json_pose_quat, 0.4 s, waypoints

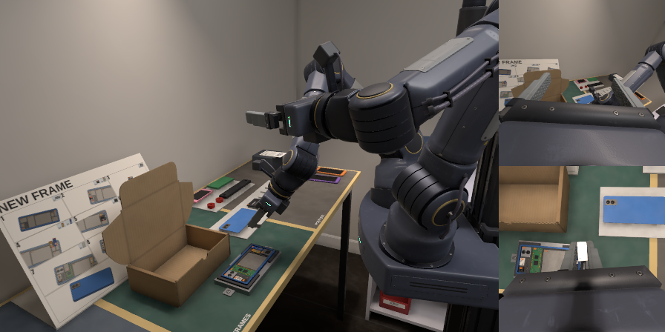R 467 94 96, 58 -6 -81, -10 -100 0, 17. L 349 315 448, 69 -72 -7, -71 -70 10, 110. Camera 243 918 549, 26 -91 -32, -97 -26 -4
{"right": {"position": [0.467, 0.094, 0.096], "rotation": [0.016, 0.950, -0.047, 0.308], "gripper": 0.017}, "left": {"position": [0.349, 0.315, 0.448], "rotation": [0.297, 0.688, -0.251, 0.612], "gripper": 0.110}}

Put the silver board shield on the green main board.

{"right": {"position": [0.470, 0.195, 0.073], "rotation": [0.035, 0.945, -0.107, 0.308], "gripper": 0.014}, "left": {"position": [0.349, 0.316, 0.448], "rotation": [0.297, 0.688, -0.252, 0.613]}}
